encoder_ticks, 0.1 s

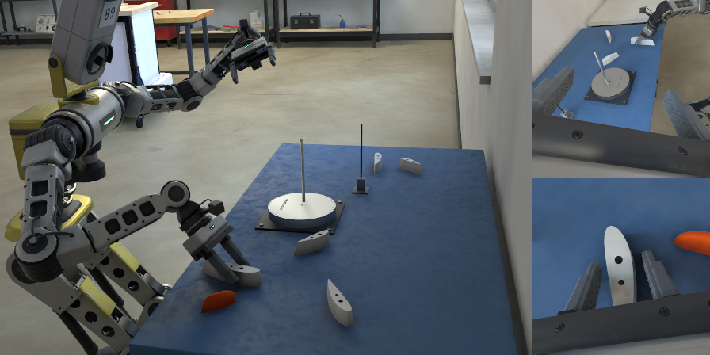R joints 18 60 -19 118 -148 78 52, 489 -374 24, 63 -21 -75, -31 -95 0, 50. L joints 67 56 -24 82 -51 90 -69, 469 258 327, 17 -93 -33, -92 -2 -39, 110. Torso joints 305. Base. Camera 694 -1533 681, -11 93 -36, 99 9 -5
2253,2731,1830,3392,367,2934,2641,50,2810,2688,1776,2982,1462,3072,1260,110,305,0,0,2048

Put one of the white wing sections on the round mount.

2247,2729,1829,3389,361,2926,2643,50,2810,2688,1776,2982,1462,3072,1260,110,305,0,0,2048
